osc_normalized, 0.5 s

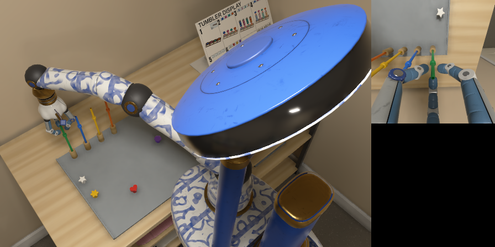R 615 297 1050, 0 1 -100, 54 84 1, 20, tips 0 -18 146, 15 9 147, -16 9 147. Base. Camera -295 452 2084, 48 -38 -79, -64 -77 -2

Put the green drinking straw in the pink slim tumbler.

[0.005, 0.002, -0.151, 0.000, 0.000, 0.000, 0.72, 0.000, 0.000, 0.000, 0.000, 0.000, 0.000, 0.000, 0.000, 0.000, 0.000, 0.000, 0.000]
